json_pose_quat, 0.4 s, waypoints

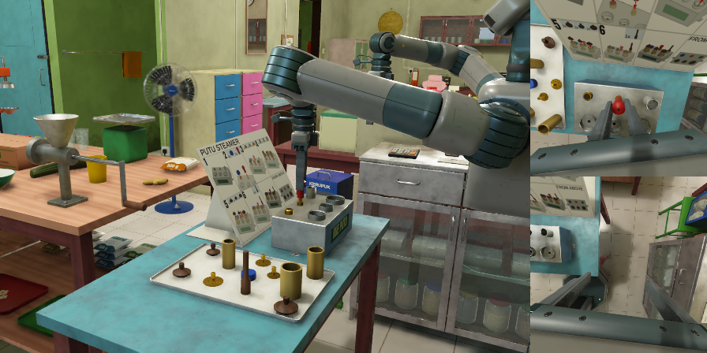R 505 -353 320, 0 0 -100, 0 -100 0, 128. L 589 51 161, 0 0 -100, 33 -94 0, 27. Base. Camera -25 1260 550, 50 -82 -26, -85 -53 2
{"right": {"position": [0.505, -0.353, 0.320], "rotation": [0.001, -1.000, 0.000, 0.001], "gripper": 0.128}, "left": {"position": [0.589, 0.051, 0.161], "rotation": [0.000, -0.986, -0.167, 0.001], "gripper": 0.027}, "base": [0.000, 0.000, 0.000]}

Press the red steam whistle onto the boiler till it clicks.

{"right": {"rotation": [0.000, -1.000, 0.000, 0.000]}, "left": {"position": [0.589, 0.052, 0.137], "gripper": 0.018}}
